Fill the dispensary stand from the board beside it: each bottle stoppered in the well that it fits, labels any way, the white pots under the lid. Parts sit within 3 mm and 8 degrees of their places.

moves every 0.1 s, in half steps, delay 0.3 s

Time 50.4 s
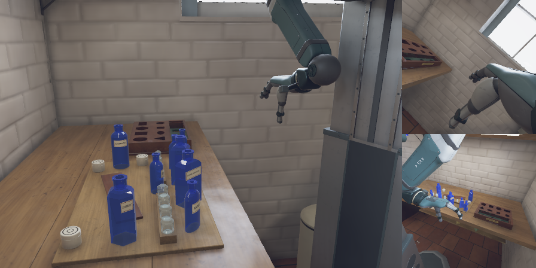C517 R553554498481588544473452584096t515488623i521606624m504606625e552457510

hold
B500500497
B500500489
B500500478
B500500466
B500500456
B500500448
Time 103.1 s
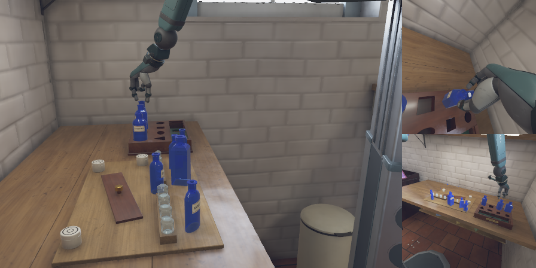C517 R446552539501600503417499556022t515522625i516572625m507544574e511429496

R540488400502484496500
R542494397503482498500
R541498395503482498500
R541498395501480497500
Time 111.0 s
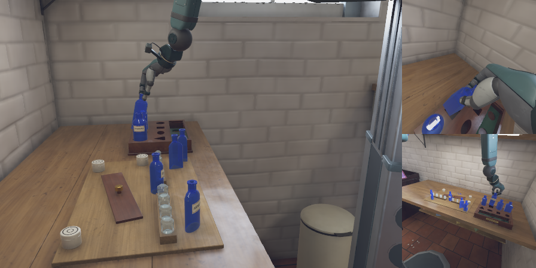C517 R449550528467593482453500588008t515531625i515565626m507544567e511421494

R503498501499502503500
R504498502498506504500
R507500503495512510500
R509500504493516516500
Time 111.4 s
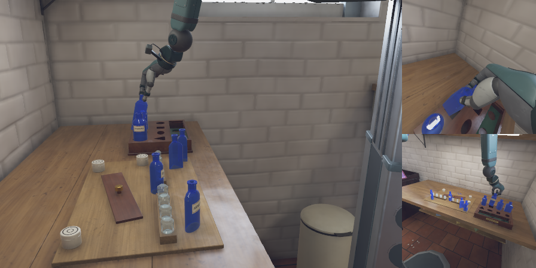C517 R449550528467593482453500588008t515531625i515565626m507544567e511422494

R511502503493516516500
R508502502494514513500
R503500501498504504500t502506498i501493498m500500499
R497498499503494493500
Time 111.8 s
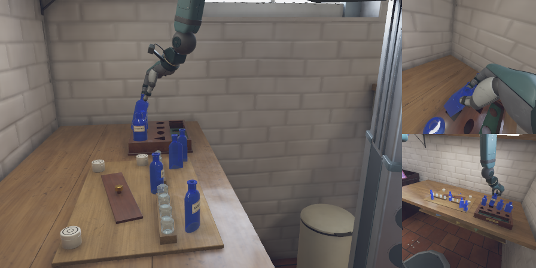C517 R451550529457589483462500592008t515531625i515565626m507544567e511422494

R493496497506486487500
R490496495508480483500
R490498495508480483500
R491498496508482486500
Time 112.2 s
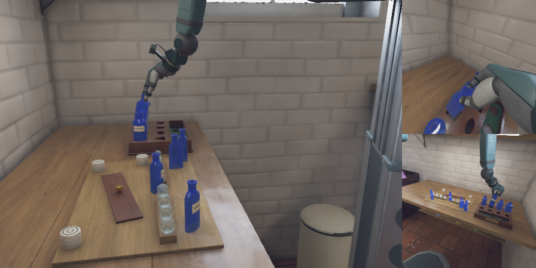C517 R451550529457589483462500593008t515531625i515564625m507544567e511423495

R494498499505488490500
R497498499503494493500
R499498498501496497500
hold
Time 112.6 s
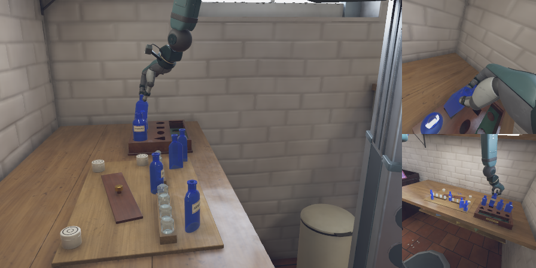C517 R449550528469593483451500587008t516531625i515564625m507544567e511421494

hold
hold
R500502500
R501504502
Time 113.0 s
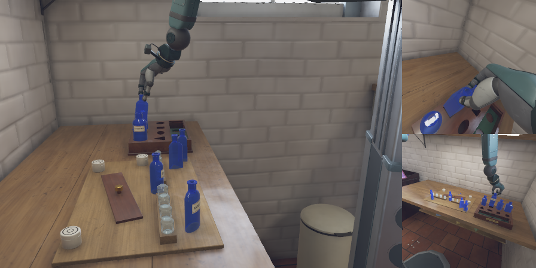C517 R449550528472595483448500585008t516531625i515564625m507544567e511421493

R501506502
R499508503
R501510502500502500500
R504512502
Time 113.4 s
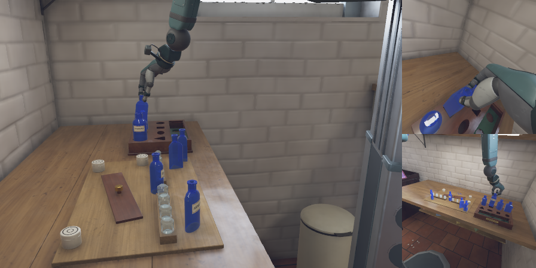C517 R449551528472595483448500585008t516531625i515564625m507544567e511422493

R504512502
R502512503
R501510502
R499510498
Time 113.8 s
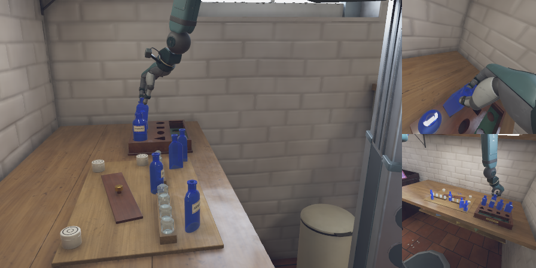C517 R450554528472595483449500586008t516531625i515564625m507544567e510424494

R494508494
R491508494500498500500
R492506495
hold
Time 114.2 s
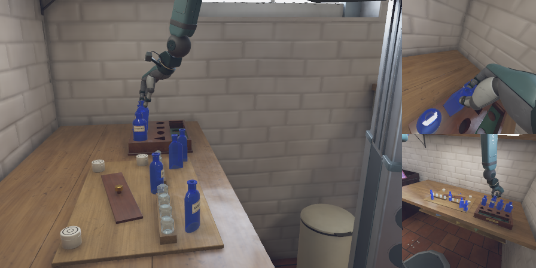C517 R449556528472595483449500586008t516531625i515564625m507544567e510426494

Rt500507498
hold
R499500498
R493508493500498500500
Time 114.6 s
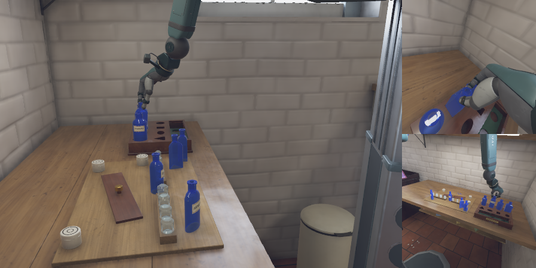C517 R448557528472595483448500585008t516531625i515564625m507544567e510428494

R489514486
R491516489500498500500
R497516495
R500512500
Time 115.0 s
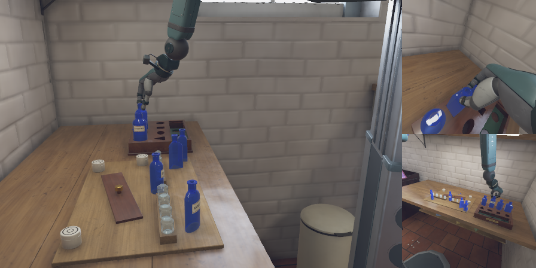C517 R447558527473595482447500585008t515531624i515564625m507544567e509429493

R500508500
hold
hold
hold
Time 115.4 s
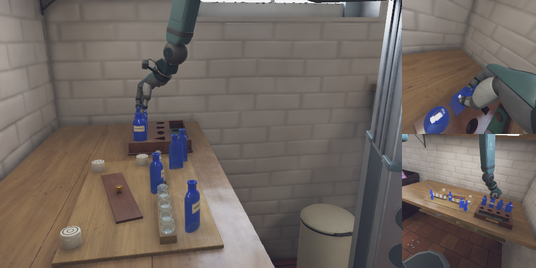C517 R447561526473595482447500585008t515531624i515564625m507544567e509432493

Rt500505499i501495499
Rt500502500i500498500
R499500498t500499500i500501500
Rt500497500i500503500
Rt500495500i500505500
Rt500491500i500508500m500500502
Rt500493500i500505500
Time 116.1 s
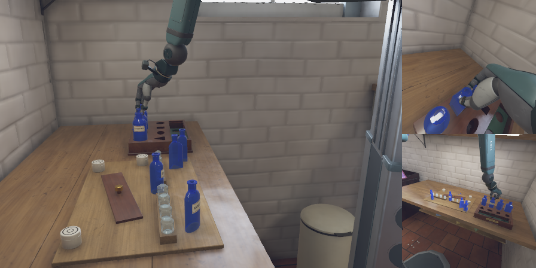C517 R446562526473594482447500585010t515529625i515565626m507544567e509433493

Rm499500506
Rm499500506
hold
Rt501500500m500500502
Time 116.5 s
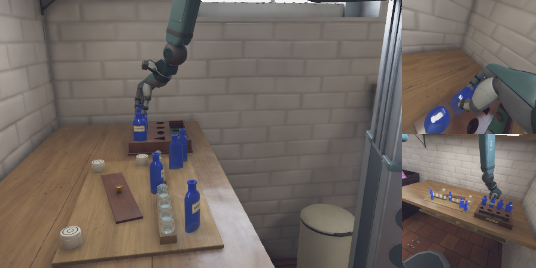C517 R446562526473594482447500585022t515522625i515572626m507544568e509433493

hold
hold
R502490499t500504499i500496499
R502478496t500507499i500493499m500500498
R503462489502498499500t500503499i500497499m500500501
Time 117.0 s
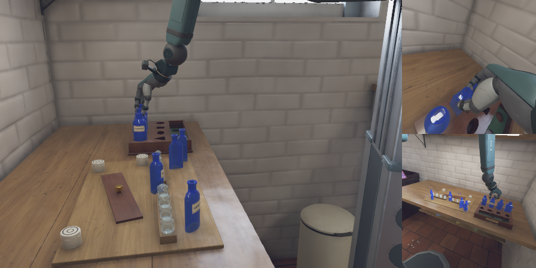C517 R446562526473594482447500585022t515521625i515573626m506543574e509433493

R505450478502494499500t500504499i500496499m500500498
R510448459502490496500t500499501i500501501m500500502
R515454437503484493500i500501501
R518468419505480492500t500498501
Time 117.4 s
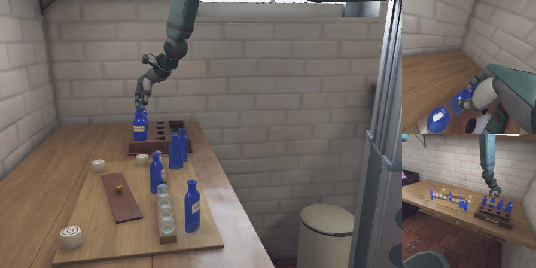C517 R447556524473595482445500584015t515526624i515568625m506543573e509428492

R521484408506476494500
R522496402507474493500
R523500397506472491500
R522502395506470491500
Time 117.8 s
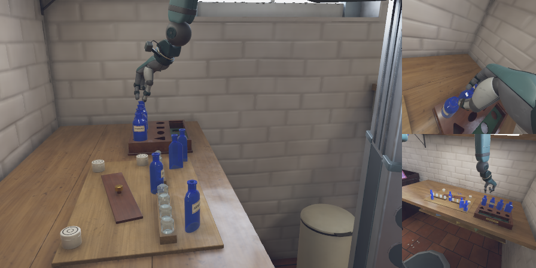C517 R451547510479596482435500576017t515525625i515569626m506543574e508415487

R524504394507468493500
R523502397509468495500
R523502397509468495500
R523504397507466496500
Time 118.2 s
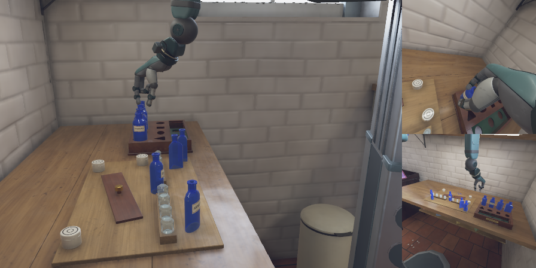C517 R457547488488598484420500560017t515525625i515569626m506543574e504410477

R523504397507466496500
R523502399507466496500
R523502404508466498500
R524504405508466498500
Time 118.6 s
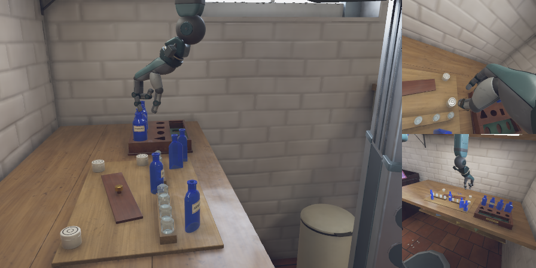C517 R463548467495599489408499539017t515525625i515569626m506543574e501409465

R522508406508466498500
R521516412508468498500
R520526422507470500500
R516534438506476501500
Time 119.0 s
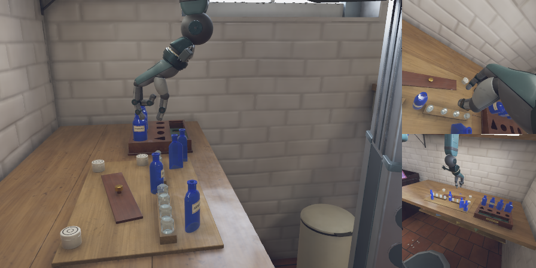C517 R468549447499600494401500514017t515525625i515569626m506543574e499408452

R511538453503482501500
R506532471502490499500
R504522483500496500500
R503510493
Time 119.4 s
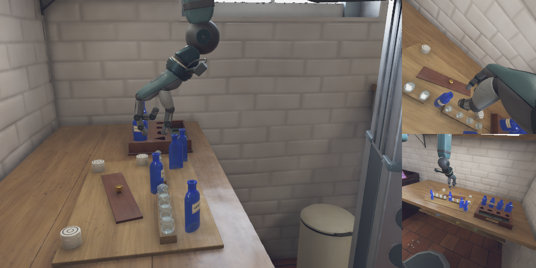C517 R472555433500600500400500493017t515525625i515569626m506543574e497413440

R502504499500500500500
hold
hold
R498518497
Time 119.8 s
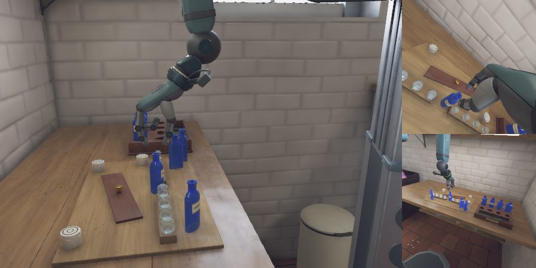C517 R472559430500600500401500490017t515525625i515569626m506543574e496418436

R499538494500498500500
R500544496
R498538497
R499522498
hold
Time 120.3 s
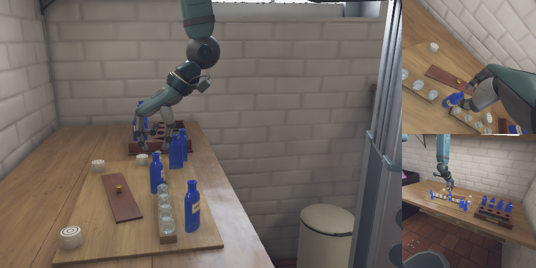C517 R472563429500600500401500489017t515525625i515569626m506543574e495423436

hold
Rt500506500i500494500
hold
Rt500506500i500494500
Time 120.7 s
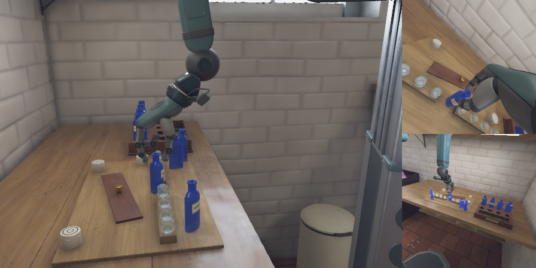C517 R472568429500600500401500489017t515525625i515569626m506543574e495428435

Rt500505500i500494500
Rt500505500i501494500
Rt500505500i501494500
Rt500504499i500496499m500500499
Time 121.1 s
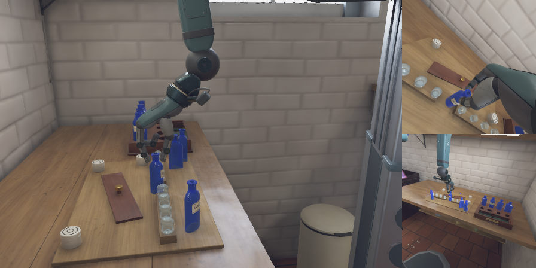C517 R472568429500600500401500489008t515530625i515563626m506543575e495428435

Rt501508497i501492497m500500497
Rt501509497
Rt500511497i501490497m500500497
Ri501490497m500500497
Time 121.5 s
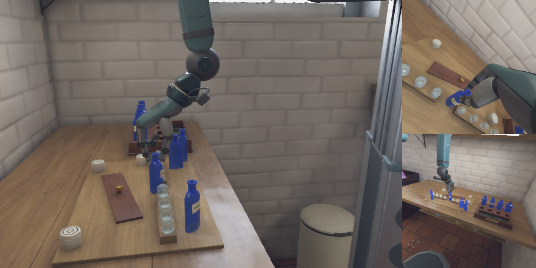C517 R472568429500600500401500489005t515532625i516561626m506543574e495428435

Rm500500497
Rm500500497
hold
R501490502t501509497m500500497
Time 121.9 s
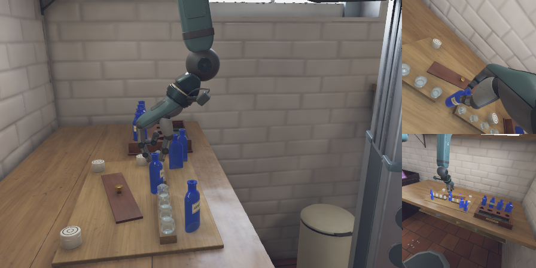C517 R472568429500600500401500489004t515533625i515560626m506544570e495428435

R501478502
R500456507500502500500
R498438515500504500500m500500497
R497426530500508500500
R498424546500512500500
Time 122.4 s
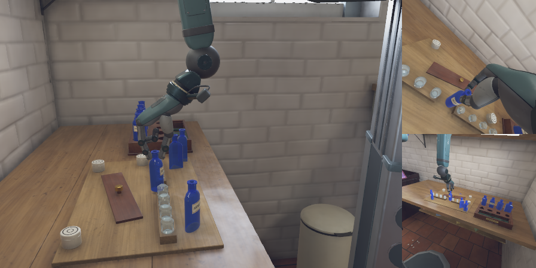C517 R472566429500600500401500489004t516533624i515560626m506544567e495426435

R495434564500516500500t500509498m500501498
R491450581500522500500
R489468596500524500500
R488484603502526499500
